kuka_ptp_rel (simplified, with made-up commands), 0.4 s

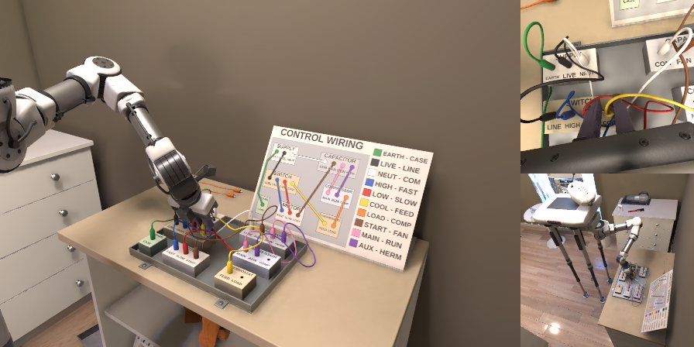R joints -24 103 114 135 -56 -78 -124, 607 -188 65, 48 5 -88, 10 -99 0, 19. Torso joints 677. Base. Camera -19 -752 560, 78 49 -39, 53 -85 1

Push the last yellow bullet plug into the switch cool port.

PTP_REL {A1 -0.33, A2 0.03, A3 0.52, A4 -0.35, A5 0.11, A6 1.34, A7 0.74}
